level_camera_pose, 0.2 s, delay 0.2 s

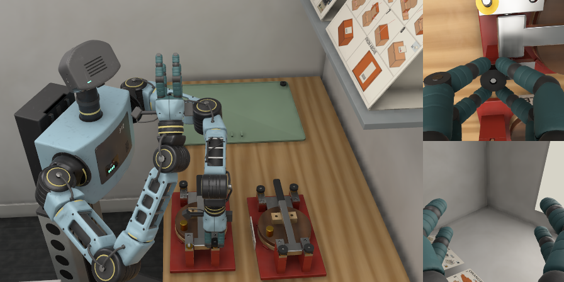R -102 602 1039, -3 -75 66, 3 -66 -75, 99, tips 19 -58 131, 19 58 131, -19 58 131, -19 -58 131. L 5 1161 979, 0 100 0, 4 0 100, 4, tips 19 10 131, 19 -11 131, -19 -9 130, -19 10 130. Base. Camera 1282, 0 63 78, 100 0 0
R475651510497425566503434425099t500500500i500500500m500500500r500500500 L501790495500600500504500600004t500500500i500500500m500500500r500500500 B500500500

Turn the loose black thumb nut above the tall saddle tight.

R474651510497425566503434425100m500499500 L501790495500600500590500544001t500499500i500502499m500501500r500499500
